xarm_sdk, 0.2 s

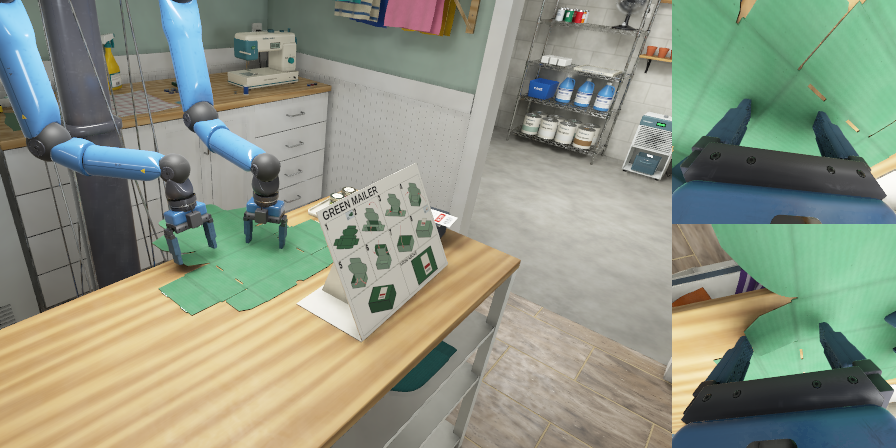R 428 -1 34, 21 5 -98, -2 100 5, 94. L 480 193 15, 0 0 -100, 85 52 0, 88. Base. Camera 1361 -560 711, -56 67 -48, 74 67 8
right.set_servo_cartesian([428.1, -1.0, 33.6, 177.1, 12.2, -179.3])
right.set_gripper_position(850)
left.set_servo_cartesian([479.8, 192.7, 14.8, 179.9, -0.1, 121.6])
left.set_gripper_position(793)
base.move(0.0, 0.0, 0.0)

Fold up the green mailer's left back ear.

right.set_servo_cartesian([428.9, 10.6, 51.2, 173.4, 13.9, -180.2])
right.set_gripper_position(778)
left.set_servo_cartesian([478.7, 192.0, 2.6, 180.0, 0.0, 121.6])
left.set_gripper_position(796)
base.move(0.1, 0.0, 0.0)
